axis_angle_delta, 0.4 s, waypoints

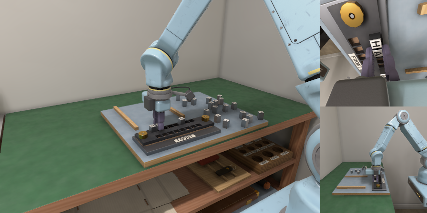R 490 92 61, 0 0 -100, 100 0 0, 15. Camera -37 391 363, 81 -46 -37, -50 -87 0

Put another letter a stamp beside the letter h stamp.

position: 0.0 0.0 -0.1; gripper: 3.0
